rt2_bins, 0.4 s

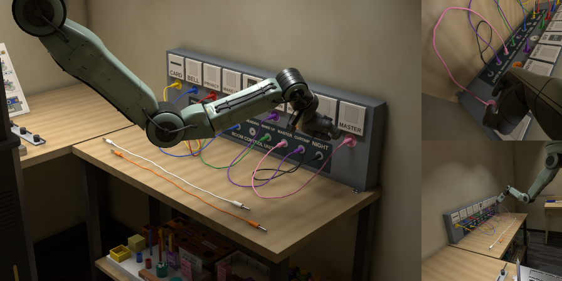R 766 -341 971, 64 -54 -55, 35 84 -43, 12, tips 22 35 129, 23 79 130, 8 53 89, -13 48 80. Camera -504 -1262 1620, 60 69 -39, 75 -66 0

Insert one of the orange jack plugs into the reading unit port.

0 82 198 132 152 154 87 228 128 128 128 128 128 128 128 128 128 128 128 128
